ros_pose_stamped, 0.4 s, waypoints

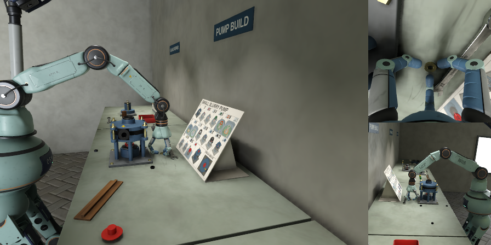R 610 -19 849, 1 0 -100, 98 -19 1, 35, tips 0 -25 132, 22 13 132, -22 13 132. Base. Camera 412 -1109 1258, 27 94 -22, 96 -27 1
pose: {position: {x: 0.6102, y: -0.0191, z: 0.8492}, orientation: {x: 0.770, y: 0.638, z: 0.004, w: 0.002}}
gripper: {position: 0.0346}
thumb: {thumb_x: 0.0000, thumb_y: -0.0254, thumb_z: 0.1323}
index: {index_x: 0.0217, index_y: 0.0127, index_z: 0.1324}
middle: {middle_x: -0.0217, middle_y: 0.0129, middle_z: 0.1323}
base: {forward: 0.0000, left: 0.0000, turn_left: 0.000}

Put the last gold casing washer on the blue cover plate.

pose: {position: {x: 0.6102, y: -0.0191, z: 0.8481}, orientation: {x: 0.771, y: 0.637, z: 0.004, w: 0.002}}
gripper: {position: 0.0253}
thumb: {thumb_x: 0.0000, thumb_y: -0.0204, thumb_z: 0.1323}
index: {index_x: 0.0177, index_y: 0.0107, index_z: 0.1323}
middle: {middle_x: -0.0178, middle_y: 0.0099, middle_z: 0.1322}
base: {forward: 0.0006, left: 0.0003, turn_left: 0.000}
